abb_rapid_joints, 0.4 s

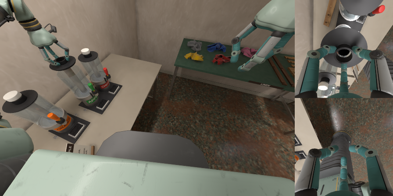R joints 126 50 -87 109 -112 142 -25, 384 -251 1352, 0 0 -100, -82 -58 0, 32, tips 0 -24 147, 21 12 146, -21 12 146. L joints 111 58 -102 61 -125 123 -99, 533 526 1215, 2 -1 -100, 52 -85 2, 44, tips 0 31 146, 26 -15 146, -26 -14 146. Torso joints 501. Base. Camera 100 8 1527, 58 6 -81, 10 -100 0
T_ROB_R: MoveAbsJ [125.7,49.6,-86.5,108.8,-112.3,142.0,-25.0], vmax, fine, tool0;
T_ROB_R: g_MoveTo 32.0;
T_ROB_R: Set_thumb [0.0,-24.5,146.7];
T_ROB_R: Set_index [20.5,11.9,146.4];
T_ROB_R: Set_middle [-20.6,11.9,146.3];
T_ROB_L: MoveAbsJ [111.2,57.7,-102.1,60.7,-125.2,122.9,-98.6], vmax, fine, tool0;
T_ROB_L: g_MoveTo 44.3;
T_ROB_L: Set_thumb [0.0,31.0,146.1];
T_ROB_L: Set_index [26.2,-14.7,146.2];
T_ROB_L: Set_middle [-25.8,-14.4,146.0];
Set_torso [501.2];
Set_base [0.0,0.0,0.0];

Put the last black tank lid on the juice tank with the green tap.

T_ROB_R: MoveAbsJ [125.7,49.6,-86.7,108.6,-112.4,142.0,-25.1], vmax, fine, tool0;
T_ROB_R: g_MoveTo 31.9;
T_ROB_R: Set_index [20.8,12.0,146.5];
T_ROB_R: Set_middle [-20.0,12.8,145.8];
T_ROB_L: MoveAbsJ [108.1,64.8,-96.6,71.5,-123.3,115.7,-90.2], vmax, fine, tool0;
T_ROB_L: g_MoveTo 29.4;
T_ROB_L: Set_thumb [0.0,15.0,140.4];
T_ROB_L: Set_index [7.2,-2.6,138.1];
T_ROB_L: Set_middle [-6.4,-3.0,137.5];
